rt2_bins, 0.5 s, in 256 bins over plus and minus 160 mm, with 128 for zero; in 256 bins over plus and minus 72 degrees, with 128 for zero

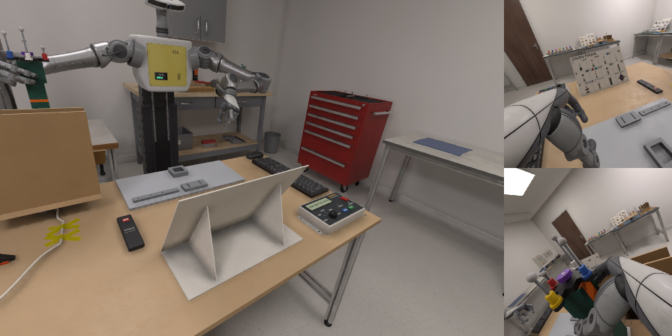R 521 -579 431, 0 93 -37, 100 0 0, 68, tips 12 9 134, 26 93 136, 7 93 136, -11 44 68. L 596 79 245, 0 -40 -91, -100 0 0, 20, tips 15 -25 122, 17 -76 124, 7 -47 80, -11 -43 71. Base. Camera 1585 -525 557, -70 58 -42, 60 80 10

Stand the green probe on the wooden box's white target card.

0 128 127 129 128 128 128 82 128 128 128 128 128 128 128 128 128 128 128 129 128 128 128 128 128 128 204 128 128 128 128 128 128 128 128 128 128 128 128 128 128 128
